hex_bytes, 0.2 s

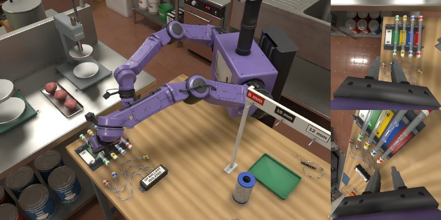R -166 920 826, 5 88 -47, -11 47 87, 32. L -252 842 628, -36 90 23, 78 15 61, 32. Base. Camera 1015, -1 71 70, 100 2 0

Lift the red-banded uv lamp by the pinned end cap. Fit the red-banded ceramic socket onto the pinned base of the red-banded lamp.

7F27A58B58877DBB33A896BF8009627CA75F7B7A8A800800800
